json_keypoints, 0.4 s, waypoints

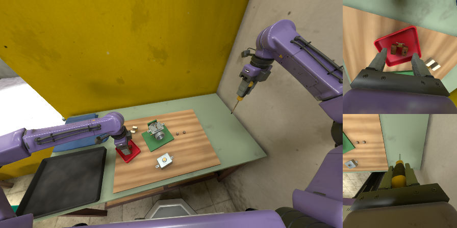R 528 -360 328, -1 0 -100, 31 -95 0, 30. L 434 215 65, 0 0 -100, 98 22 0, 67. Base. Camera 129 -5 641, 67 -4 -74, -7 -100 0
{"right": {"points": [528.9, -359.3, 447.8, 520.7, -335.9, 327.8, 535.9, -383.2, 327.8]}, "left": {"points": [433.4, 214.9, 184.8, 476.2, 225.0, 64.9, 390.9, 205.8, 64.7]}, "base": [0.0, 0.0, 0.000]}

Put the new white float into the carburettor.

{"right": {"points": [528.8, -359.4, 448.0, 525.2, -350.2, 328.0, 531.3, -369.2, 328.0]}, "left": {"points": [562.3, 207.7, 214.7, 605.3, 197.4, 94.9, 520.4, 218.4, 94.5]}}
